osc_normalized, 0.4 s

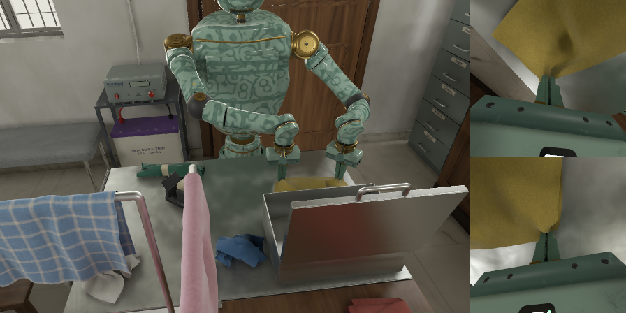R 437 123 14, 1 -1 -100, 6 -100 1, 2. L 444 332 16, 0 1 -100, -67 -75 -1, 2. Base. Camera 1332 -43 769, -81 0 -59, 2 100 -3

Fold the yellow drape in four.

[0.000, -0.004, 0.000, -0.001, -0.003, 0.000, 1.00, 0.000, 0.000, 0.000, 0.000, 0.000, 0.000, 0.94, 0.000, 0.000, 0.000]
